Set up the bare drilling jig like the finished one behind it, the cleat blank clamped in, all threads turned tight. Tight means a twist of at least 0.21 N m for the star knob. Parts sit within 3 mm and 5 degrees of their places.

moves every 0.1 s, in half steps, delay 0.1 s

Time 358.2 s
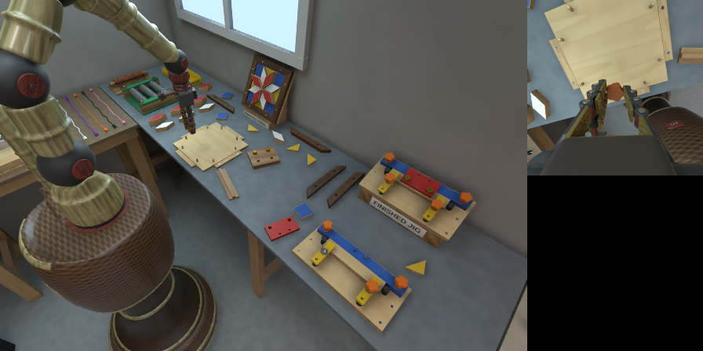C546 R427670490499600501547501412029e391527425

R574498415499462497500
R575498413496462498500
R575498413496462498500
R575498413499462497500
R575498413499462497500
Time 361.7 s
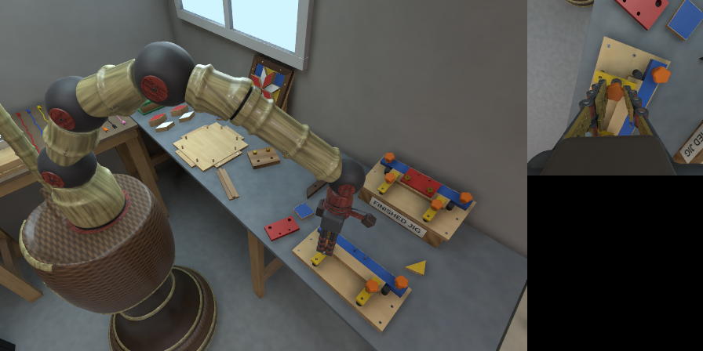C546 R544678356500600500545500589029e454555372

hold
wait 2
R496496503
R494496503
hold
hold
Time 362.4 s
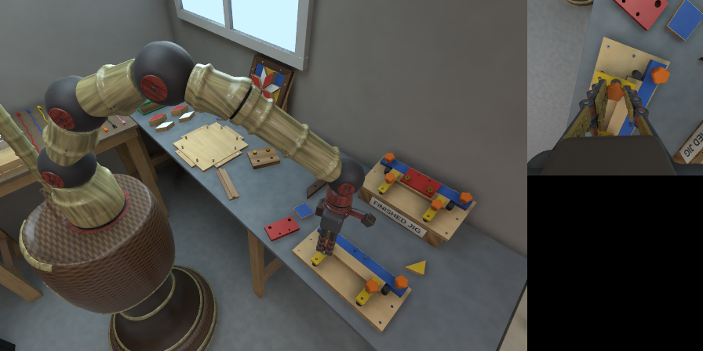C546 R543678357500600500545500589029e454555372

R498494499
hold
R497498501
R497506501
R497510501
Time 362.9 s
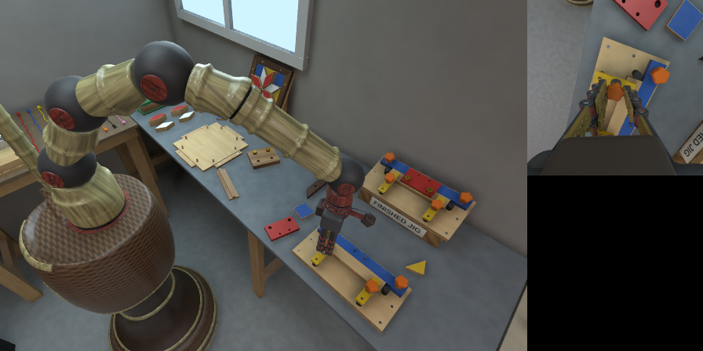C546 R543678357500600500546500589029e454555372

R497508501
R497506501
R497506501
R496506500
hold
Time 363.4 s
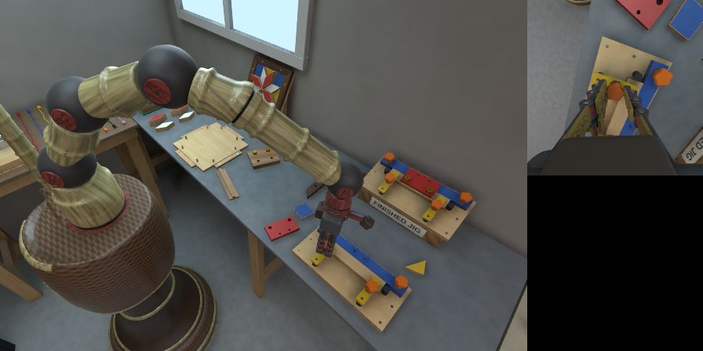C546 R544681357500600500546500589029e455556372

hold
hold
hold
R496496498500546500500
R496496498500590500500
R496496498500610500500
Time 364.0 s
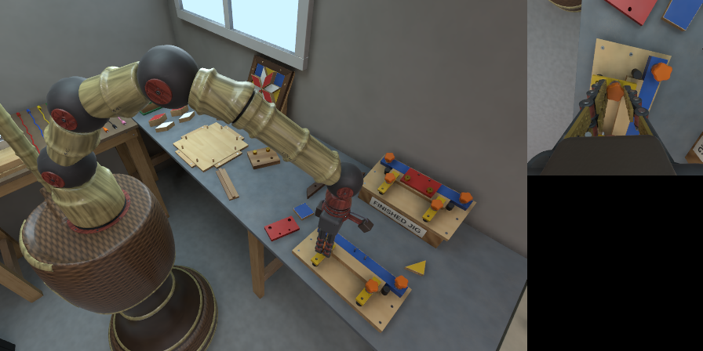C546 R544681357500600500564500577029e455557372

R496496498502612501500
R496496498502612501500
R496496498502610501500
R496496498500610500500
R496496498500612500500
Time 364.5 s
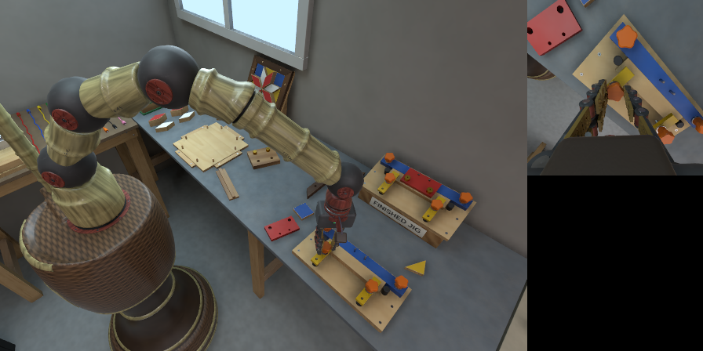C546 R544681357500600500599500488029e455557372

R495496497501612498500
R496496495501612498500
R496496495502612501500
R495496497502612501500
R495496497500612500500
